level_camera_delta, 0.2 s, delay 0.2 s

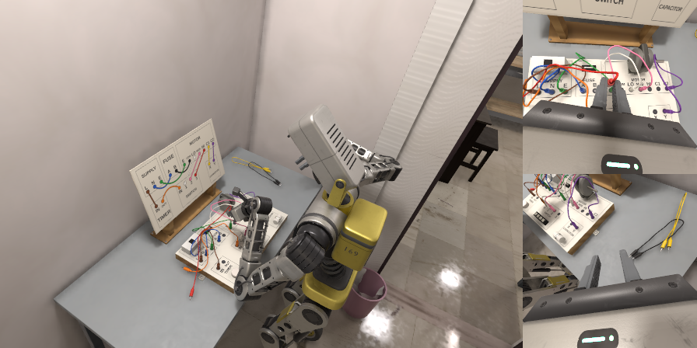R 304 942 1242, -71 66 -26, -34 0 94, 36. L -7 958 900, -51 73 46, 68 0 74, 11. Base. Camera 1960, 8 63 77, 99 -12 0

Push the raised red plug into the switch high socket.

R500500500 L567511510495500494489
